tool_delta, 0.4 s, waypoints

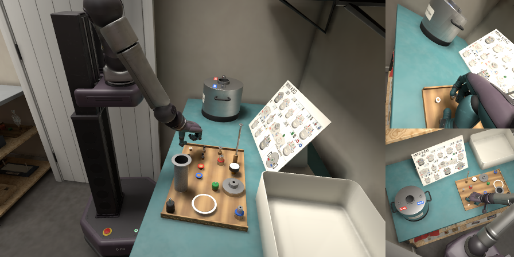R 9 551 803, 8 99 7, 75 -11 66, 17, tips 17 23 107, 18 66 108, 6 44 74, -10 40 66, -21 39 59. Base. Camera 1394, 2 51 86, 100 -4 0

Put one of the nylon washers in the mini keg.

R506514529498501493490t500506499i500496499m500500500r500500499l501500501 B500500500
